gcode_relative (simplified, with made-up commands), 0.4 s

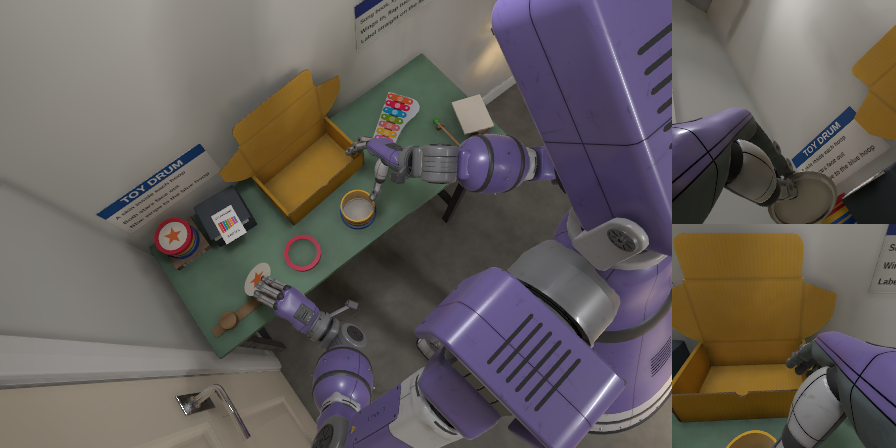R 457 23 136, 21 50 -84, 94 -35 3, 96, tips 15 -15 121, 21 109 122, 4 109 124, -12 110 120. L 429 351 115, 91 24 -34, -34 -5 -94, 0, tips 15 -38 125, 21 -50 126, 4 -50 125, -13 -48 122. Base. Camera 141 299 1065, 28 -15 -95, -69 -72 -8

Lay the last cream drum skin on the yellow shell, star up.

T1 G91 G1 X36.9 Y-77.6 Z19.5 A-0.9 B-0.4 C-4.8 S96.0
T2 G91 G1 X-8.8 Y-92.9 Z9.4 A1.4 B-0.7 C-4.4 S0.0
